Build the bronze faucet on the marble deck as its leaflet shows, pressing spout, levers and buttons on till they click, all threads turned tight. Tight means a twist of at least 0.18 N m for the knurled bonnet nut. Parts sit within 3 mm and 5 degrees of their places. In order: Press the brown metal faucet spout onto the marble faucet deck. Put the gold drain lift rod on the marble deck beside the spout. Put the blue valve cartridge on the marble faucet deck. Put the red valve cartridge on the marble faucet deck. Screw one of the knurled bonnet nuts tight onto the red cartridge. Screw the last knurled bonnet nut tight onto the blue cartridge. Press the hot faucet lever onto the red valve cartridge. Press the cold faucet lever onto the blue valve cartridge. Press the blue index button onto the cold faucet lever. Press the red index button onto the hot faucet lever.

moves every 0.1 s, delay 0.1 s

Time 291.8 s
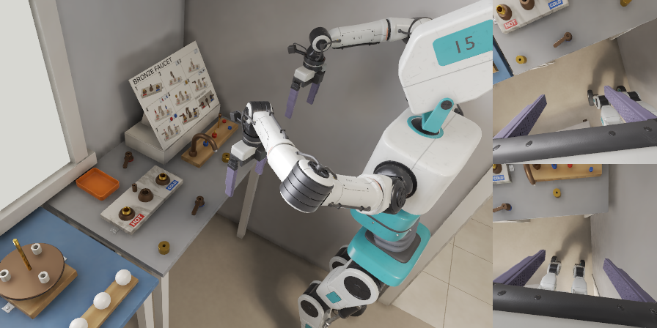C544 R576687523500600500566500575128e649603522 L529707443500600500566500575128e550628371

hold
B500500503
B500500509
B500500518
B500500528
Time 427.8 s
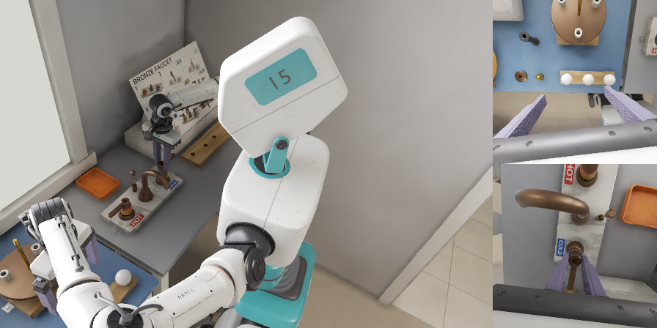C544 R458746490500600500412500547027e522672530 L430716354500600500532500595128e476637296

R501512499
R500511499
R501514499
R501517499
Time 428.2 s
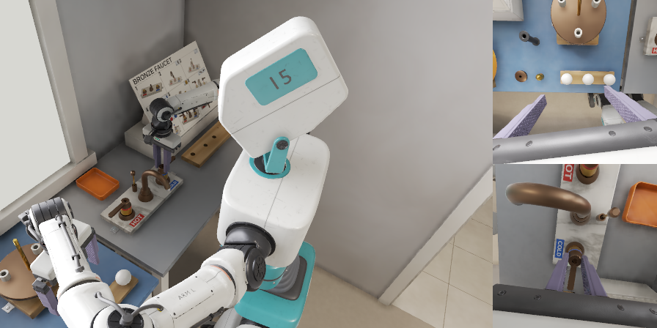C544 R458749490500600500412500547027e521673529 L430716354500600500532500595128e476637296

R500519499
R500520499
hold
hold
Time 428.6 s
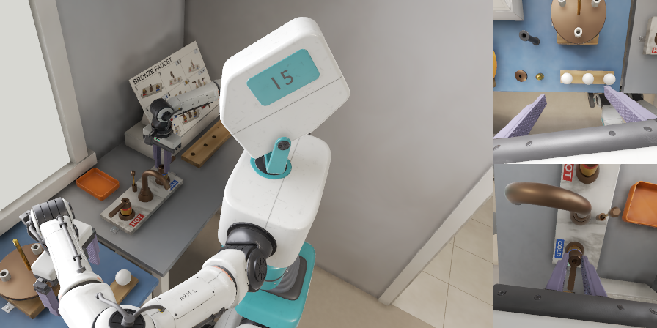C544 R458749490500600501412499547028e521673529 L431716354499600500532500595128e476637296

R500516499
R500513499
R500509499
R500504499
R500501499
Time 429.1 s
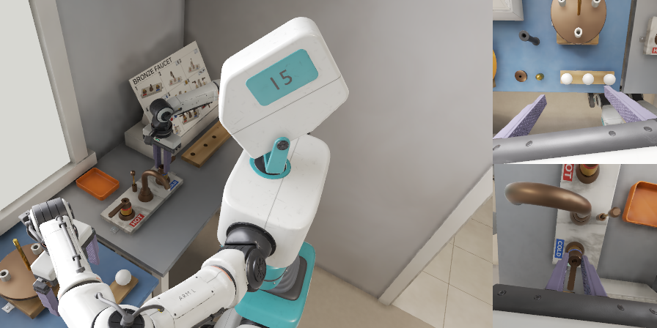C544 R458749490500600501412499547028e521673529 L430716354500600500532500595128e476637296

R500498499
R500497499
hold
hold
R500498499500500500517
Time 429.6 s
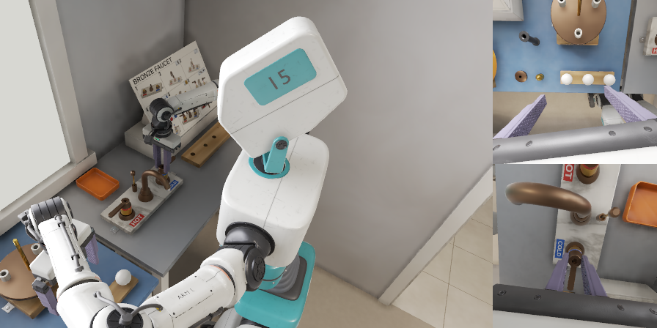C544 R458749490500600500412500547027e522673530 L430716354500600500532500595128e476637296

hold
hold
hold
hold
hold
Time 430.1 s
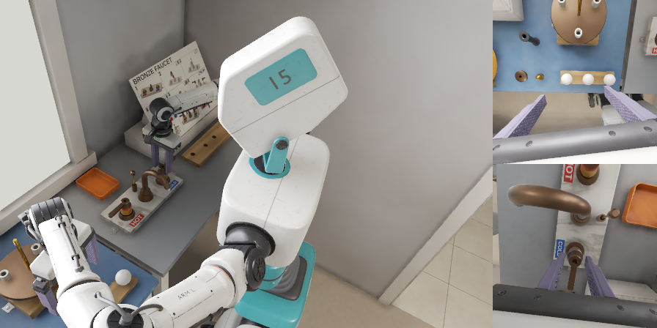C544 R458748490500600500412500547045e521673529 L430716354500600500532500595128e476637296

R500497501
R500490500
R503484504500495500500
R508484511500488500500
R516488522500477500500
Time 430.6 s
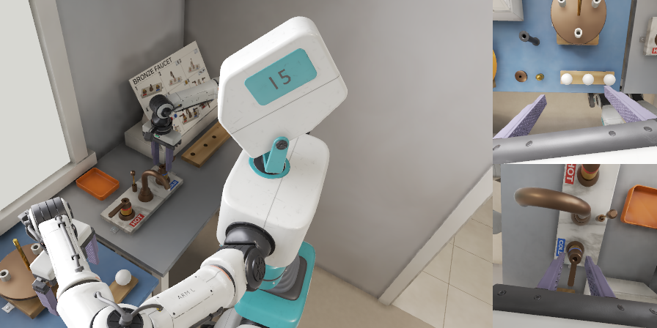C544 R458745491500600500410500544045e522671530 L430716354500600500532500595128e476637296

R524493534500465500500
R528497540500458500500
R530501542500455500500e543499513
R531504543500454499500e542498510
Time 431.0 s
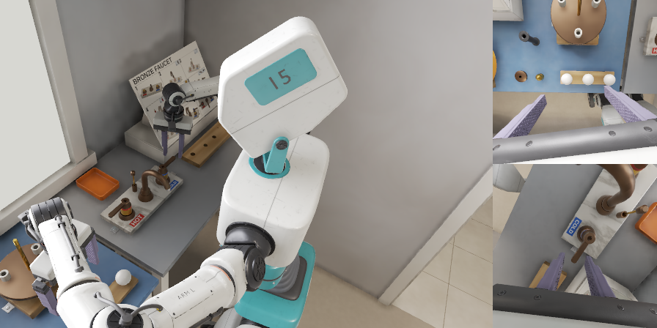C544 R467741504499600500400499498045e536670536 L430716354500600500532500595128e476637296

R531505543500453499500
R530506543500453500500
R530507544500454500500
R531507544501454500500
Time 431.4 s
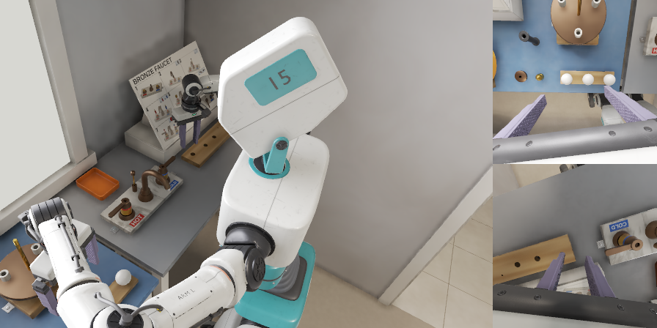C544 R480743523500600499425499434045e554671540 L430716354500600500532500595128e476637296

R531508543501453500500
R530509543500453500500
R530509543500454500500
R530509543501454500500
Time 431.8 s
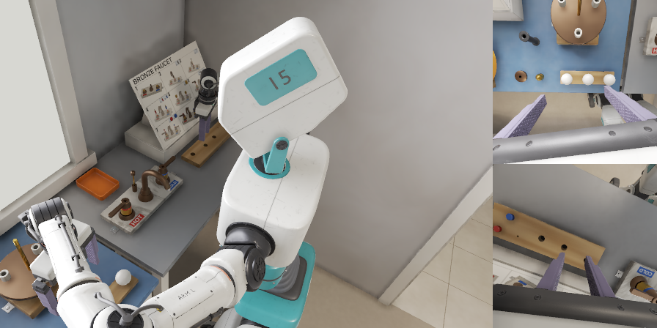C544 R493746542500600499484499401045e568672540 L430716354500600500532500595128e476637296

R531510543501453500500
R530511543501453500500
R531512543501454499500
R529512542500455500500
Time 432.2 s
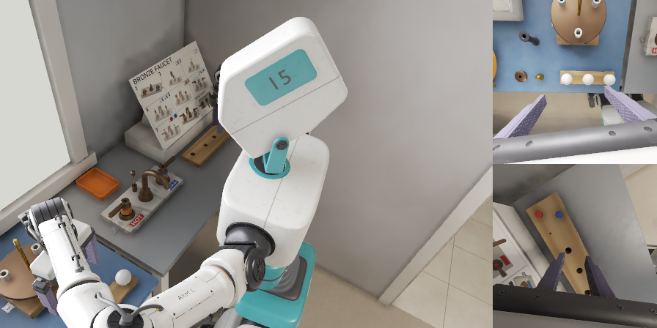C544 R508751564500600500558500419045e578672538 L430716354500600500532500595128e476637296

R527512539500458500500
R522511531501466500500
R514509520501477500500
R507507511501488500500
